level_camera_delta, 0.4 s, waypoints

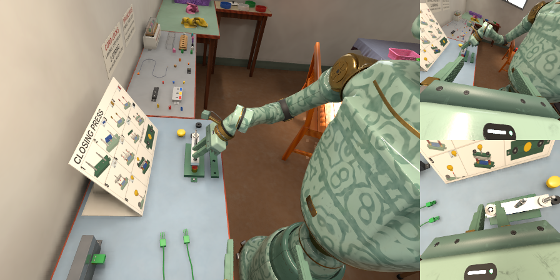R 11 615 567, -64 77 -3, -4 1 100, 24. L 139 424 160, 10 18 98, 99 -10 -9, 110. Base. Camera 738, 7 70 72, 100 -10 0

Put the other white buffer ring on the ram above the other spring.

R500506500500500500495 L500500500500500500500 B500500500
